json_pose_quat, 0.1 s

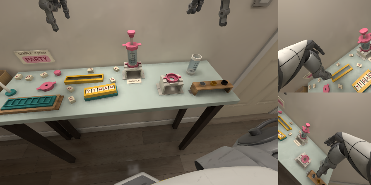R 439 -352 337, 0 0 -100, 100 0 0, 104, tips 9 -10 133, 25 112 135, 7 113 135, -11 113 131. L 639 54 310, 9 0 -100, -94 33 -9, 51, tips 11 -5 134, 17 -97 136, 7 -47 81, -11 -43 71. Base. Camera 128 -29 448, 62 -23 -75, -35 -94 0
{"right": {"position": [0.439, -0.352, 0.337], "rotation": [0.002, -0.707, -0.707, 0.000], "gripper": 0.104, "thumb": [0.009, -0.010, 0.133], "index": [0.025, 0.112, 0.135], "middle": [0.007, 0.113, 0.135], "ring": [-0.011, 0.113, 0.131]}, "left": {"position": [0.639, 0.054, 0.310], "rotation": [0.037, -0.577, 0.816, -0.027], "gripper": 0.051, "thumb": [0.011, -0.005, 0.134], "index": [0.017, -0.097, 0.136], "middle": [0.007, -0.047, 0.081], "ring": [-0.011, -0.043, 0.071]}, "base": [0.000, 0.000, 0.000]}

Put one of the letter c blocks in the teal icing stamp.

{"right": {"position": [0.439, -0.353, 0.337], "rotation": [0.001, -0.707, -0.707, 0.001]}, "left": {"position": [0.625, 0.028, 0.263], "rotation": [0.070, -0.546, 0.832, -0.062], "gripper": 0.038, "thumb": [0.013, -0.015, 0.134], "index": [0.017, -0.088, 0.136]}}
